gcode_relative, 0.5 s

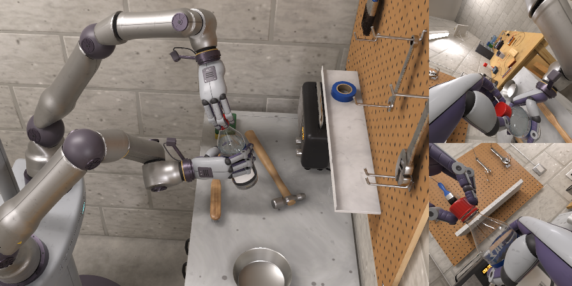R 624 113 167, 66 75 -3, 72 -63 28, 45, tips 17 14 136, 25 77 137, 5 75 137, -15 82 133. L 562 101 278, 32 -7 -94, -10 99 -11, 26, tips 17 -31 137, 25 -74 138, 6 -74 138, -14 -71 134. Camera 643 -985 1313, -6 69 -72, 100 9 0

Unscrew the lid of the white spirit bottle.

T1 G91 G1 X0.0 Y0.0 Z0.0 A0.0 B0.0 C0.0 S30.7
T2 G91 G1 X0.0 Y0.0 Z0.0 A0.0 B0.0 C0.0 S10.4
T2 M100 (thumb) 0.4 -7.8 -4.6
T2 M100 (index) -0.8 10.0 -3.6
T2 M100 (middle) 0.0 8.3 -1.9
T2 M100 (ring) 0.2 4.3 0.0
